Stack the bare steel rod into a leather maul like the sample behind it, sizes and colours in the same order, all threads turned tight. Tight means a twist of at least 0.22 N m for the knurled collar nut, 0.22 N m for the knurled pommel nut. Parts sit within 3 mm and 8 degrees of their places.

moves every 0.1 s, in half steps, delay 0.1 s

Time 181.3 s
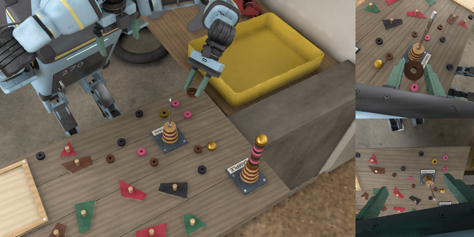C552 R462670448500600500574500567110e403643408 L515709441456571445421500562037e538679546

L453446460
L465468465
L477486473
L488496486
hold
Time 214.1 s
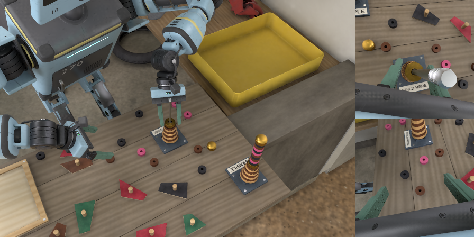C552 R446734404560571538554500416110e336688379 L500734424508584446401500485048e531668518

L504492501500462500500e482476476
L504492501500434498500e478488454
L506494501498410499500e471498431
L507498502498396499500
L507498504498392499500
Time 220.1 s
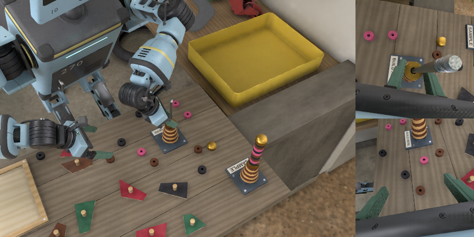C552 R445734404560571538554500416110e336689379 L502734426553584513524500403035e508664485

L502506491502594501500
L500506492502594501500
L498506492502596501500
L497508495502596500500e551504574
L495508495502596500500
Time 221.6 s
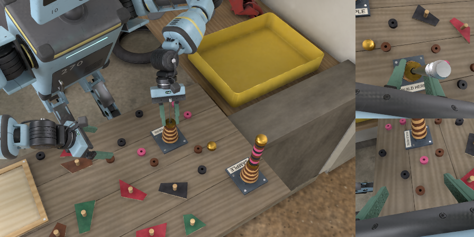C552 R445734404560571538554500416110e336689379 L500734424508583445401500485035e532668519

hold
hold
L500496500500488500500
L502492500500464498500e484478475
L504490501500436498500e478488454
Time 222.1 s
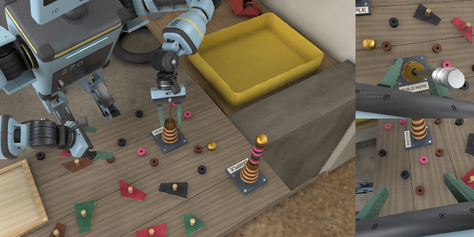C552 R446734404560571538554500416110e336689379 L501734424512584447402500478048e530667516

L506494501498410499500e471498431
L507498502498396500500
L507498504498392499500
L506498507498390499500e439496412
L502500508498392499500e437498419
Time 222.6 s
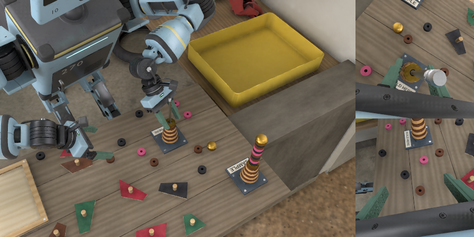C552 R446734404560571538554500416110e336689379 L502733425548584475454500411048e518666495

L502498508500392498500e435498428
L500500510500392498500e443510438
L498500509498392499500e456526447
L496500507498392499500e469542456
L496500507498392499500
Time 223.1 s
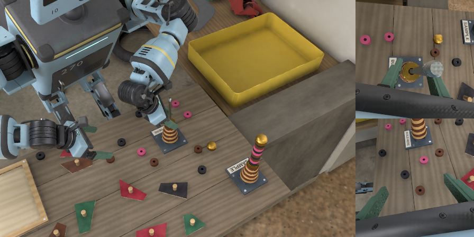C552 R445734404560571538554500416110e336689379 L502733427547584528551500414048e505671479

L493500506498392499500
L493500504498394499500
L493502504498394499500e498530492
L494502501498392499500e508522500
L492500500498392499500
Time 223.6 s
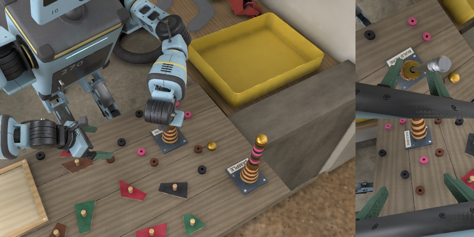C552 R446734404560571538554500416110e336689379 L500733428502584554600500496048e503680475

L492502500498392499500
Re500502500 L493502498498392499500e560500549
L495502495498392499500
Re500492500 L494502493498392499500e571486579
L494502493498392500500e570480590
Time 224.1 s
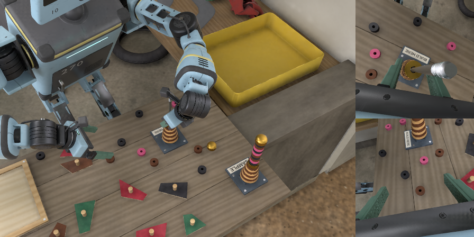C552 R446734404560571538554500416110e336689379 L498733427456584531557500582048e519681489

L496500493498392500500e563476598
L498502492498392499500e552468601
L500500492498390499500e539460598
L501500494498402500500e522456581
L503500497498422500500e512468557
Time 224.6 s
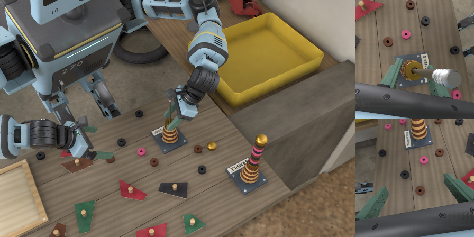C552 R446734404560571538554500416110e336689379 L498733425450584479461500592048e531672513

L503500497500450500500e507484535
L501500498500476500500
hold
hold
hold
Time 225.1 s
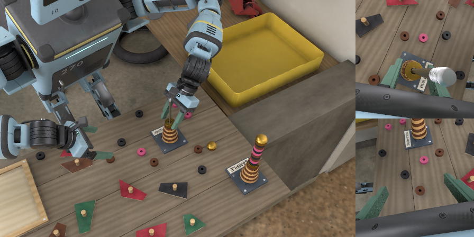C552 R446734404560571538554500416110e336689379 L498733424459584464435500576048e532669518

L500500500500502500477
hold
hold
hold
L498502500500512500490
L498504500500532500490
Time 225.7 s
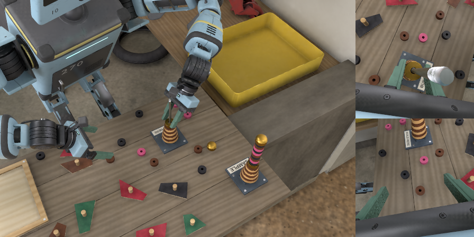C552 R446734404560571538554500416110e336689379 L498733425458584465436500577035e532670517

L497504503502556500500
L497506505502578500500
L498508507500590502500
L499506506500594502500e465530418
L501506506502596500500
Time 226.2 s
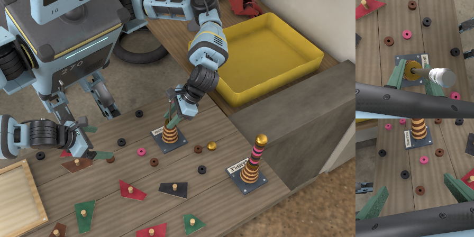C552 R445734404560571538554500416110e336689379 L498733426445584496493500600035e528680502

L503506505502594500500
L505506505500594500500
L506504507500594500500e438506425
L507504504500594500500e436500433
L509504502502596500500
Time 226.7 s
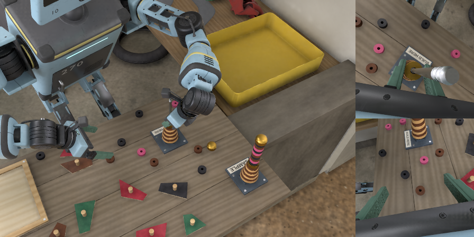C552 R446734404560571538554500416110e336689379 L498734428462584539572500570035e512683481

L509504502502596500500e442488457
L511502501502594500500e449464469
L512502499500594500500e466460486
L512502499500594500500e483466496
L512502497502594500500e493468506
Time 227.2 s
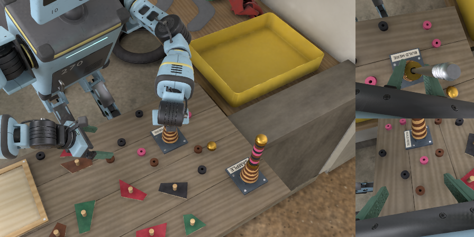C552 R445734404560571538554500416110e336689379 L500734428505584554599501489035e501676475

L511502495502594500500e501466512
L511502493500594500500e514466521
L509502494500594500500e519464528
L508502492500594500500e522464532
L506504492500594500500e528466538
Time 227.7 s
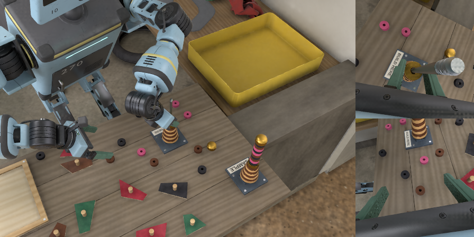C552 R445734404560571538554500416110e336689379 L502734427546584530555500417035e504667481

L504504493502590501500e540482544
L502504493502584501500
L501504494502576501500
L501504494502568501500
L499504494502564501500
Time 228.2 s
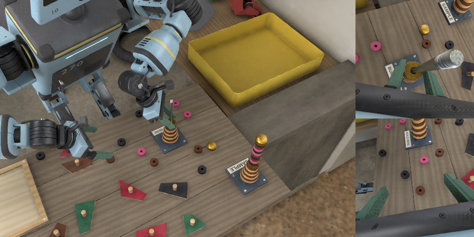C552 R446734404560571538554500416110e336689379 L502734426554584489481500402035e515663492

L499504494502564501500e534496547
L497504495502566501500
L497504497500564502500
L494506499500564502500
L492506500502564501500
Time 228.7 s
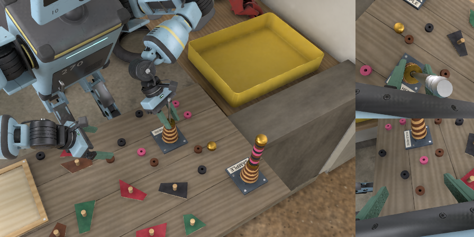C552 R446734404560571538554500416110e336689379 L502734424540583461430500429033e524664505

L492508502504562501490e531514550
L491510506505562503490e527512549
L490512511507558504490
L491514515509546504476
L492514518511528503500
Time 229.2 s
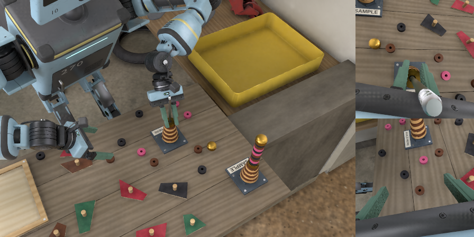C552 R446734404560571538554500416110e336689379 L501733421515580442403501476017e531668517

L496520524516512504500
hold
hold
hold
L502510516
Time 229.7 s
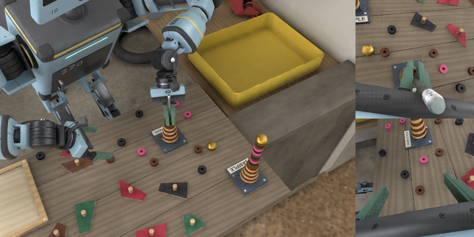C552 R445734404560571538554500416110e336689379 L500732422509580441401500486008e532668519

L502500516515498501540
L502498516
L500496508
hold
hold
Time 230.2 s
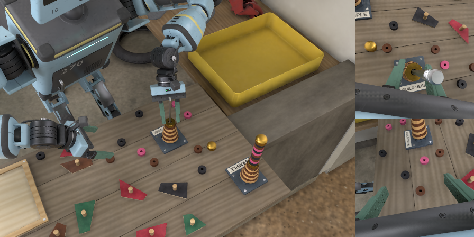C552 R446734404560571538554500416110e336689379 L500732424509583445401501485048e531667519

hold
L500500502500496502500
L502504500500476500500
L504508499500454500500
L504506499500428500500e480504443
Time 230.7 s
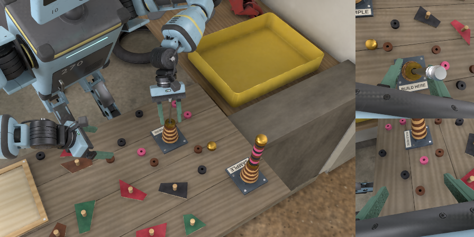C552 R446734404560571538554500416110e336689379 L501732424515584447404500474048e530666515

L507502502498410499500
L507500504498402499500
L505498505498400499500e444486415
L503500505500398498500
L504500507500398498500e440498424
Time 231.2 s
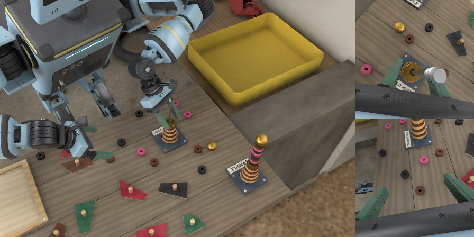C552 R446734404560571538554500416110e336689379 L502733425549584476456500410048e518665495

L502502508498400499500e442502434
L500500508498400499500e449510443
L498500509498400499500e458526448
L498502507498404499500e463524458
L497502505498420500500
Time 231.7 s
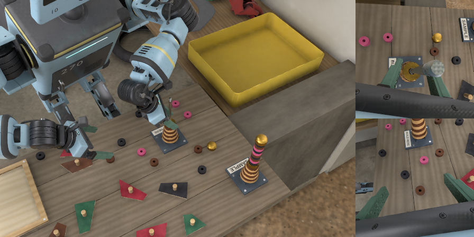C552 R446734404560571538554500416110e336689379 L502734427549584525546500411048e505669480

L497500503500440500500e478514479
L499500502500466500500
hold
hold
hold
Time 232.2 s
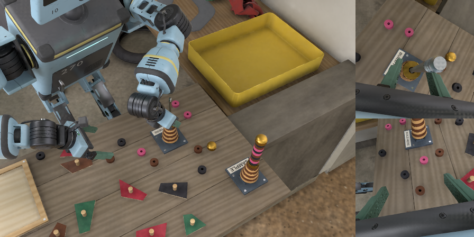C552 R446734404560571538554500416110e336689379 L502733427536584541575500434048e502671477

L499502502
L497502505500500500477
hold
hold
hold
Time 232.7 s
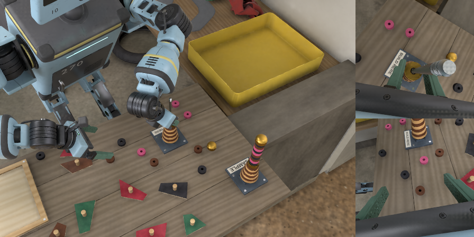C552 R446734404560571538554500416110e336689379 L501734428536584541575500434035e502671477

L500500500500504500490
L502502500500520500490
L503504497500540500500
L505506497500564500500
L505508495502580500500e522474530
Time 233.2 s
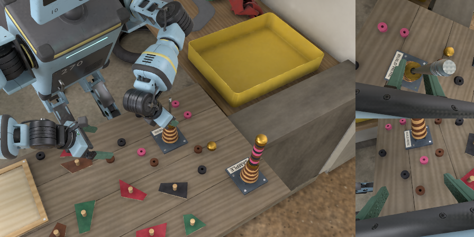C552 R445734404560571538554500416110e336689379 L502734428546584530555499417035e505668480

L502508491502578501500e522474532
L498508490503568503500e524484529
L496510493503562503490e526488531
L492510494503560505490
L488510495501560506490
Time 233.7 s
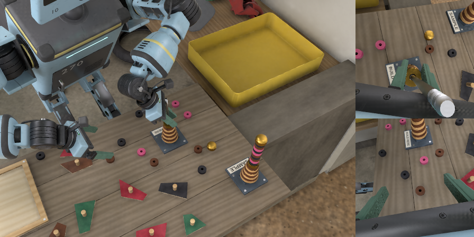C552 R446734404560571538554500416110e336689379 L504733426557582498497500400023e511663488

L484512496502560508490
L483512496504562509480
L481514498507562511500e536502545
L478516501509560512500e536504547
L479516505509560512500e537510549
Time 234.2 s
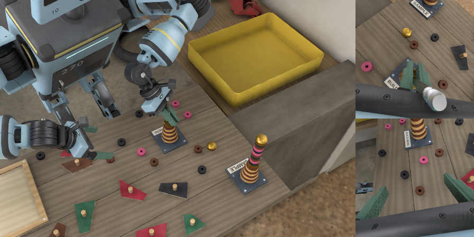C552 R446734404560571538554500416110e336689379 L504733423550580468446500416008e519661499

L479518507511562510500
L480518511513560509500
L482518513513552509500
L487518515515540509500
hold
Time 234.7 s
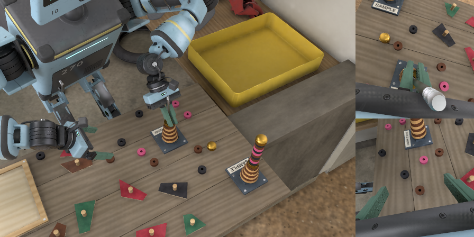C552 R446734404560571538554500416110e336689379 L502732422531580448414500449008e527664511

L490518517514510507500
hold
hold
L492508518
L492500518514502505540
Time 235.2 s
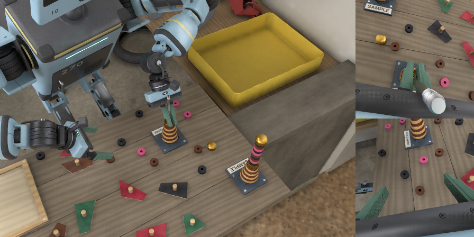C552 R446734404560571538554500416110e336689379 L502732422528580447412499452008e528665512

L490498519
L493498512
hold
hold
hold
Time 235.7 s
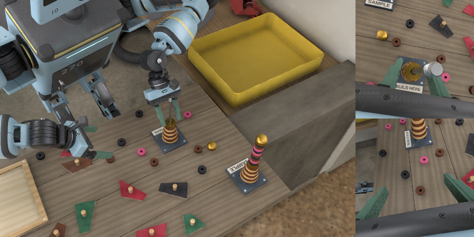C552 R446734404560571538554500416110e336689379 L501732424527583451412500452048e527664512

hold
L499506502
L496510501
L498510500
L500506500
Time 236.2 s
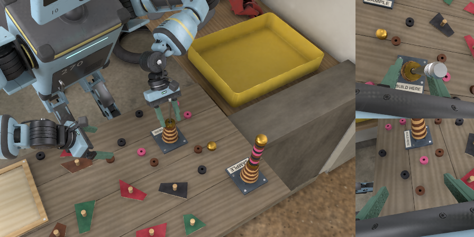C552 R446734404560571538554500416110e336689379 L501734424526584452412500453048e527665511

hold
hold
L500500500500500500477
hold
hold
hold
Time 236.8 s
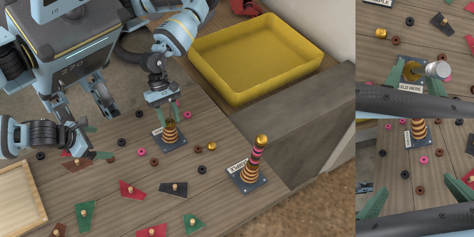C552 R446734404560571538554500416110e336689379 L501734424526584452412500453035e527665511

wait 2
L500502500
L500504500500504500500
L500506500500512500500
L500506500500518502500
L498508500502528501500e509504518
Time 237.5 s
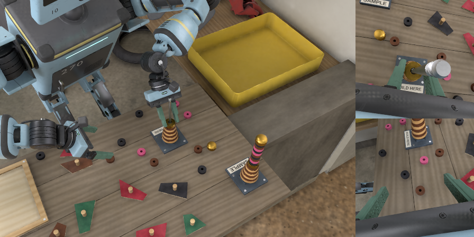C552 R445734404560571538554500416110e336689379 L501734424523583450409500459035e528666513

L498508500502540500500
L496506501502548500500
L497506503502550501500
L497506505502546500500
L499506502502540500500
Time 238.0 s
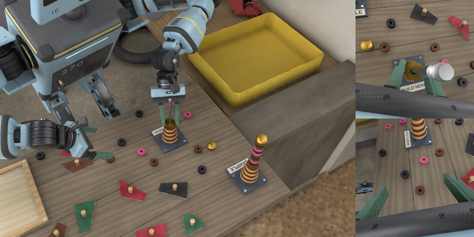C552 R445734404560571538554500416110e336689379 L500734424502583445400500496035e532669520

L499506502502530500500
L500506502502520500500
L500506502502512500500
hold
hold
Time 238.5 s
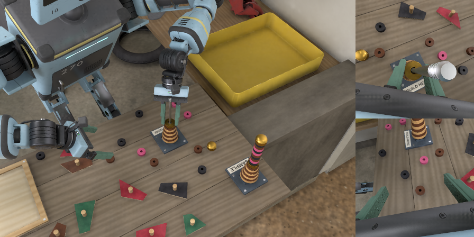C552 R445734404560571538554500416110e336689379 L500734424494583445401500510035e533670522

L499506502502516500500
L499506502502530500500
L499506504502534500500e506514507
L499506504502530500500
L499506502502518500500
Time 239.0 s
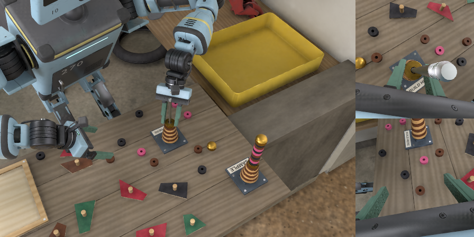C552 R445734404560571538554500416110e336689379 L499734424484584448405500530035e535673524

hold
hold
L500504500500502500513
hold
L500504500
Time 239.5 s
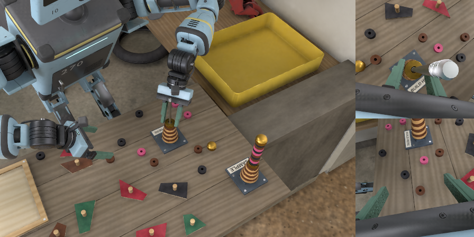C552 R446734404560571538554500416110e336689379 L499735425482584448405500533048e535674524

hold
hold
hold
L502500500500474500500
L504498499500448498500
L503496497500436498500e488480478
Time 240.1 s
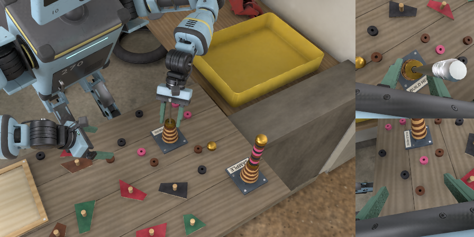C552 R446734404560571538554500416110e336689379 L500735424492584446401500515048e533671523

L503496497498432499500e500518473
L506498499498430500500e501540463
L506498501498422500500e493540446
L506496501498410500500
L502496501498416499500
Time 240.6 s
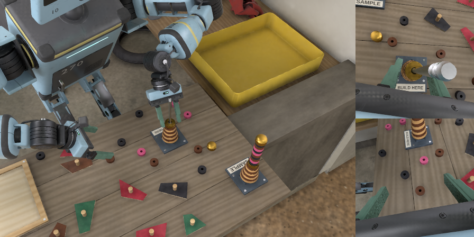C552 R446734404560571538554500416110e336689379 L501734425528584454415500448048e531677510

L502496501500434498485
L503500503500458500500
L502500501500482500500
hold
hold
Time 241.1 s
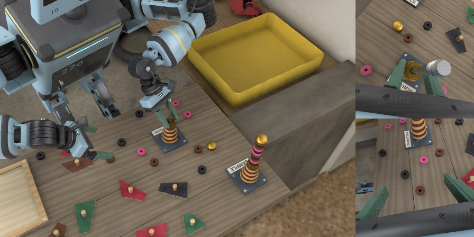C552 R446734404560571538554500416110e336689379 L501734425542584466437500423035e526675502

L500502500500504500497
L500504500500510500497
L498506499500522500497
L498506499500538500500
L495506497502554501506
L495506497502566501500
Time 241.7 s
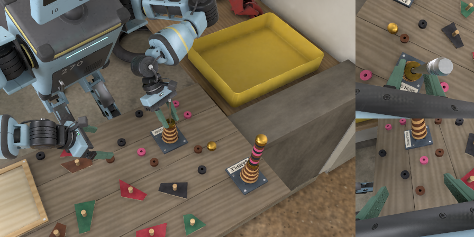C552 R446734404560571538554500416110e336689379 L501734425535583457422500437036e530677508

L496506499502574501500
L496504499502574501500
L496504499502570500500
L494504501502568500500e514512540
L494502501500560500500
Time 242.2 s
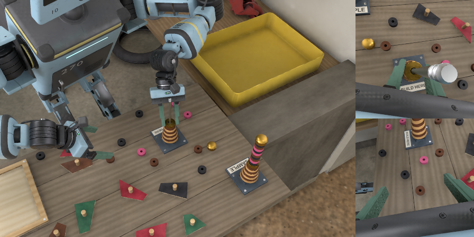C552 R446734404560571538554500416110e336689379 L500735424502584446400500496036e536681522

L496502501500550500500
L497502503502536500500
L499500502502524500500
L498500500500514498500
hold
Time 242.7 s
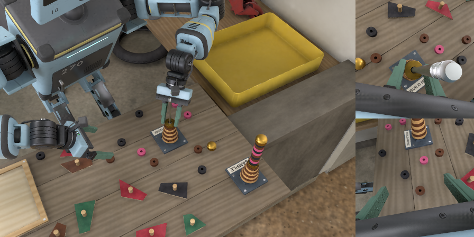C552 R446734404560571538554500416110e336689379 L499735425483584448405500531035e537684524

hold
hold
L500500500500500500490
hold
hold
L498500500500506500500
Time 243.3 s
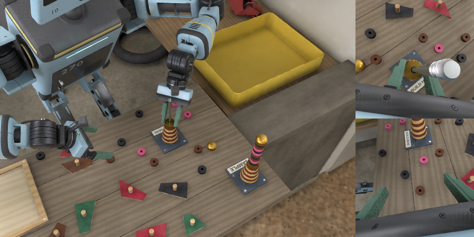C552 R446734404560571538554500416110e336689379 L499735425483584448405501532035e537684524

L498500500500508500500
hold
Le501508498
hold
hold
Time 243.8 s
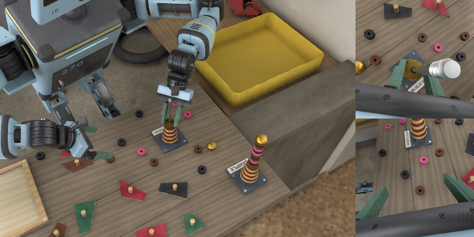C552 R446734404560571538554500416110e336689379 L499735425482584448406501534035e537686524

L498500500500504500513
hold
hold
hold
R500500500500502500460
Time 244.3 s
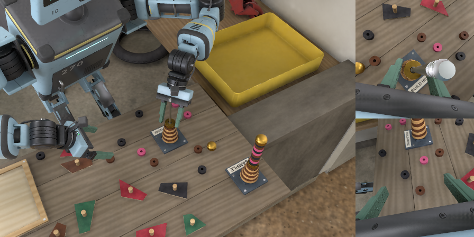C552 R446734404560571538554500416110e336689379 L499735425481584449406501535048e537686524

R514500499500502500460 L505494511500496502500
R534502496500504500460 L513484528500488502500
R560506493498506500460 L522478540500474500500
R582506492498510500460 L527478541498454500500
R598508490500512500500e591482486 L528482536498440500500
